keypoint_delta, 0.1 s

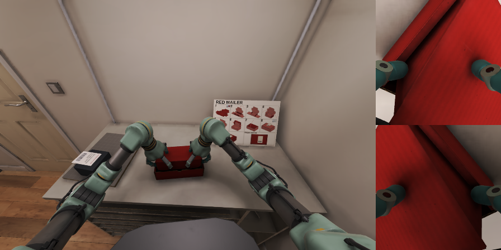R 32 530 401, -26 96 14, 33 23 -92, 79, tips 0 -48 146, 40 24 146, -41 26 147. L -121 530 388, 23 95 18, 18 -23 96, 78, tips 0 48 146, 39 -23 147, -40 -26 147. Base. Camera 633, 0 61 79, 100 0 0

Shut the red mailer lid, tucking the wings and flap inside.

R500502501504506482495496510t500504500i496497500m505496500 L500501501496507482501497510t500497500i498502499m503505499 B500500500
